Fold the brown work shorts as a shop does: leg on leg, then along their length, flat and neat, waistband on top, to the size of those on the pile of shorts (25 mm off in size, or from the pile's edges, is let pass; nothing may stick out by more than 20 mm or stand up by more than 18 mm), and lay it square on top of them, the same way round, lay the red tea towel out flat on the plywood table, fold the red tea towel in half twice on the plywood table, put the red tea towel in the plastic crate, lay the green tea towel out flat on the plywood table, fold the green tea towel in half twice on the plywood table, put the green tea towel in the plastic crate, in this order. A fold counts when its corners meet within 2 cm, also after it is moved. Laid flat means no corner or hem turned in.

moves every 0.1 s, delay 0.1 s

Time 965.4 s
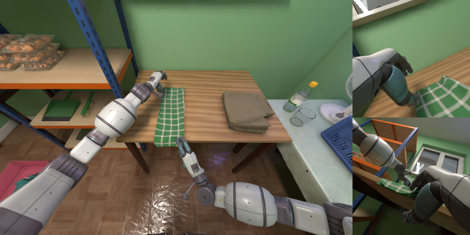C551 R506661324460534585485406531070t521512653i530603654m506603654e633622242 L480633427529578555489560421069t521487653i530397654m506397654e398621281 E500552

L504517534499499500500e519488525
L504515526499499500500e517491519
L503510519499500500500e514493514
L502507510e508497507
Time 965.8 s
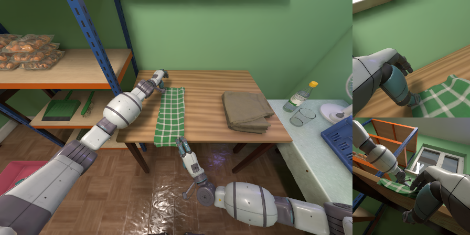C551 R506661324460534585485406531070t521512653i530603654m506603654e633622242 L481640441529580553490558419069t521487653i530397654m506397654e406616291 E500552

Le503500502
Ri500498501
hold
hold
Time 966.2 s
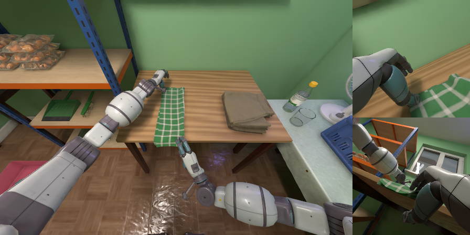C551 R506661324460534585485406531070t521512653i530603655m506603654e633622242 L482641443529580553489558419069t521487653i530397654m506397654e408615293 E500552

hold
L500501501
L500502501
hold
Rm501496499
Ri501498499 L500501500
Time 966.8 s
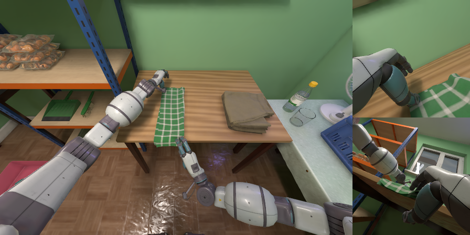C551 R506661324460534585485406531070t521512653i530603655m506603654e633622242 L482642443529580553489558419069t521487653i530397654m506397654e408615293 E500552

L500502500
hold
Rm500496500 L500502500
R500500500500500500500 L500500500t500501500
Ri499499500m499496500
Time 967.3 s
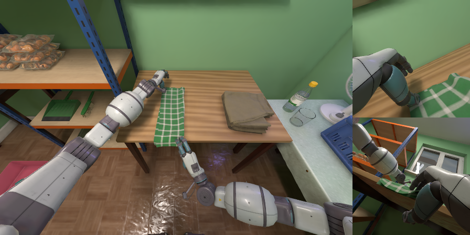C551 R506661324460534585485406531070t521512653i531603654m507603654e633622242 L482642443529580553489558419069t521486653i530397654m506397654e408615293 E500552

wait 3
Ri500500501
Ri500501500
L502500500
Rm500498500 L503500501m500500501
L505500501t500501501
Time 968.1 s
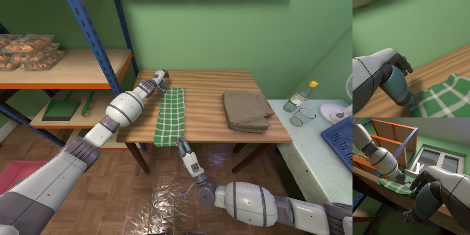C551 R506661324460534585485406531070t521512653i530603654m506603654e633622242 L482642443529580553489558419070t521487653i530397654m506397654e408615293 E500552

L505501501
L506501501
L506501501
L506501502t500501499
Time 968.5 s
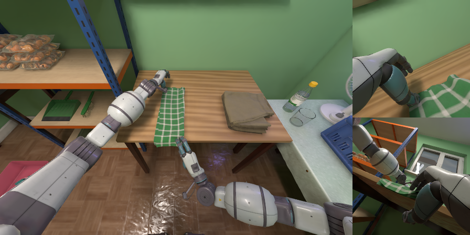C551 R506661324460534585485406531070t521512653i530603654m506603655e633622242 L484642444529580553489558419070t521487654i530397654m506397655e409616294 E500552

Rm500498500 L504501502
L502501501
Lt501501500
hold
hold
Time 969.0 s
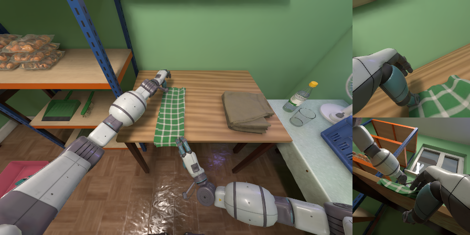C551 R506661324460534585485406531070t521512653i530603654m506603655e633622242 L486642444529580553489558419070t521487653i530397654m506397655e411616294 E500552

hold
L500502500
L498502500
L495501500
L493501501
Rm500498499 L492501501
L492501501t499501500
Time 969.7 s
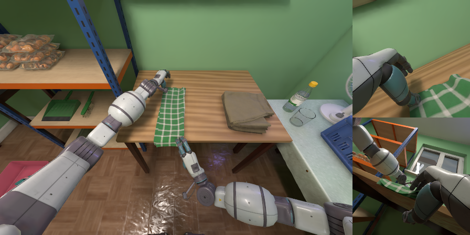C551 R506661324460534585485406531070t521512653i530603654m506603655e633622242 L484642444529580553489558419070t523487653i530397654m506397655e410616294 E500552

L492501500
L494501500t498502500
L496501500
Rm500498500 Lt497502500
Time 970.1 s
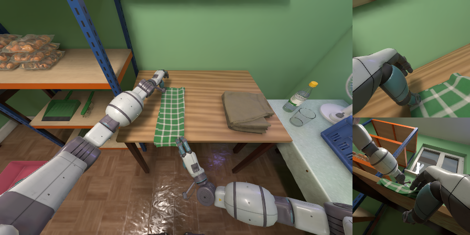C551 R506661324460534585485406531070t521512653i530603654m506603654e633622242 L481642444529580553490557419069t523487653i530397654m506397655e408615293 E500552

hold
hold
L500499501
L500498501t497503500
L500498500
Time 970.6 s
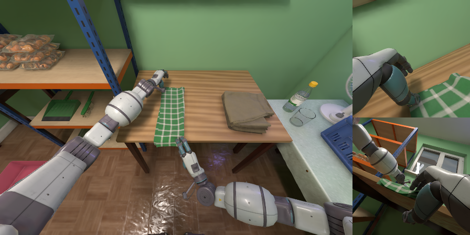C551 R506661324460534585485406531070t521512653i530603654m506603654e633622242 L481642444529580553490557419070t521487653i530397654m506397655e407615293 E500552

L500499500
L501499500
Rm500498500 L503499501t500501500
L504500500t501500500
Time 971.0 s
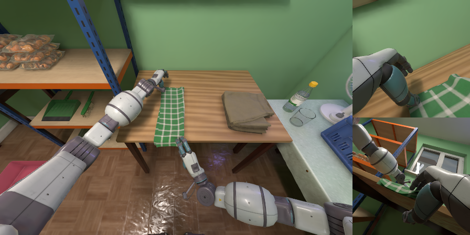C551 R506661324460534585485406531070t521512653i530603654m506603654e633622242 L481641444529580553489558419072t519489653i530397654m506397655e407615293 E500552

Rm500498500 L505500500t502499500
Rm500499500 L505500500t502498500
Rm500499500 L504500500
Rm500498501
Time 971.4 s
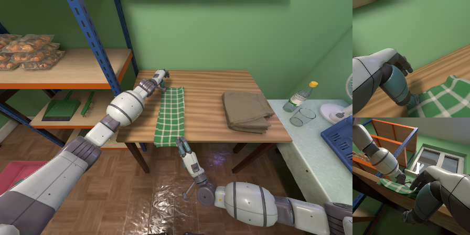C551 R506661324460534585485406531071t521512653i530603654m506603654e633622242 L483641444529580553489558419071t521488653i530397654m506397655e409615294 E500552

L501501500
hold
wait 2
L496498501
Rm500498499 L492495503
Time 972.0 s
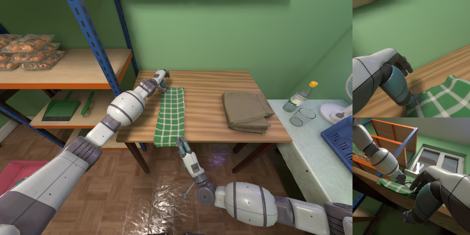C551 R506661324460534585485406531071t521512653i530603654m506603655e633622242 L483641444529580553489558419070t521487653i530397654m506397655e409615294 E500552

L487495506
L485498507
L486502506
L489504503
